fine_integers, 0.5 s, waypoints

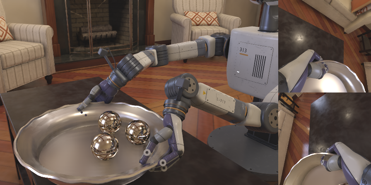R 830 -180 114, 88 15 -44, -15 -80 -58, 0, tips 17 43 123, 20 57 126, 4 51 126, -13 51 122, -27 50 109. L 830 190 113, 88 -16 -44, 14 -80 58, 0, tips 15 -42 123, 16 -56 125, 4 -52 124, -12 -51 122, -28 -51 109. Base. Camera 1160 621 502, -54 -76 -36, -81 58 1
82955,-18047,11399,-22622,6158,-13190,0,1673,4256,12285,1978,5663,12570,402,5143,12576,-1278,5068,12205,-2738,4988,10899,82995,19043,11334,22569,6092,13198,0,1513,-4224,12290,1625,-5602,12543,368,-5156,12418,-1201,-5096,12216,-2844,-5098,10869,0,0,0

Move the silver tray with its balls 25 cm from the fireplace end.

83239,-17747,12474,-22462,6410,-13516,24,1523,6537,11192,1989,3858,11776,477,4113,12010,-1158,4458,11906,-2681,4919,10870,83233,18679,12493,22449,6414,13451,0,1548,-6524,11166,1965,-3573,11666,423,-4663,12163,-1102,-4428,11904,-2581,-5038,10866,-8,2,0
